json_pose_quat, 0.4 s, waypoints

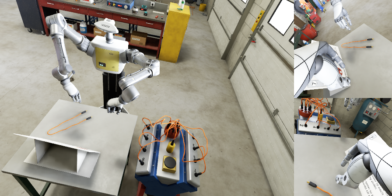R 604 -73 270, -14 11 -98, 63 77 -1, 15, tips 15 29 134, 16 73 136, 7 47 80, -11 43 71. L 720 231 344, -3 3 -100, 0 100 3, 15, tips 15 -29 134, 17 -73 135, 7 -47 80, -11 -44 71. Base. Camera 1485 429 1200, -75 0 -66, -13 98 14
{"right": {"position": [0.604, -0.073, 0.270], "rotation": [0.085, -0.336, -0.938, -0.027], "gripper": 0.015, "thumb": [0.015, 0.029, 0.134], "index": [0.016, 0.073, 0.136], "middle": [0.007, 0.047, 0.080], "ring": [-0.011, 0.043, 0.071]}, "left": {"position": [0.720, 0.231, 0.344], "rotation": [0.017, 0.002, -1.000, -0.015], "gripper": 0.015, "thumb": [0.015, -0.029, 0.134], "index": [0.017, -0.073, 0.135], "middle": [0.007, -0.047, 0.080], "ring": [-0.011, -0.044, 0.071]}, "base": [0.000, 0.000, 0.000]}

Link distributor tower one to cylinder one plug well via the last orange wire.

{"right": {"position": [0.609, -0.067, 0.116], "rotation": [0.083, -0.335, -0.938, -0.029], "thumb": [0.014, 0.028, 0.135], "index": [0.016, 0.073, 0.135]}, "left": {"position": [0.720, 0.231, 0.345], "index": [0.017, -0.074, 0.135], "ring": [-0.011, -0.043, 0.070]}}
